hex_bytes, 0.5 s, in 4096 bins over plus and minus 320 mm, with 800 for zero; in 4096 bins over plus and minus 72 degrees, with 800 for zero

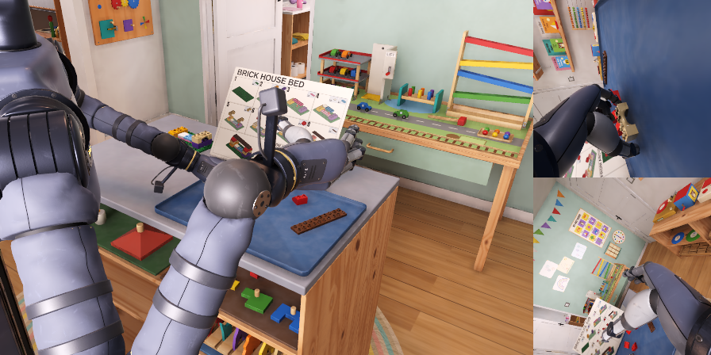R 77 247 622, 0 -3 100, 98 19 1, 96, tips 15 -12 123, 21 106 124, 4 106 125, -13 107 122, -28 104 102. L -82 622 1089, 54 64 54, -71 0 71, 54, tips 15 0 124, 15 -93 126, 6 -43 74, -10 -40 66, -22 -39 59. Base. Camera 1421, 1 47 88, 100 -2 0

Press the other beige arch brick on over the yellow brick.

800800800800800800000800800800800800800800800800800800800800800800800800800800800800BD77FD7B180180684F8008008008008008007F9800800800800800800
